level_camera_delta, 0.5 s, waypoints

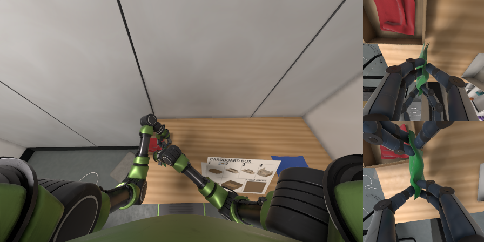R -111 784 243, 2 98 22, 100 -1 -6, 0, tips 0 -22 144, 12 -4 144, -12 -5 144. L -118 784 329, -1 97 -23, 100 0 -6, 0, tips 0 12 145, 12 -6 146, -12 -3 148. Base. Camera 971, 0 83 56, 100 0 0

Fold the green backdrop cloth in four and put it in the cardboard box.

R471500569501493500500t500503499i500497498m500498499 L466500568500494500500t500489495i500507497m500511495 B500500500
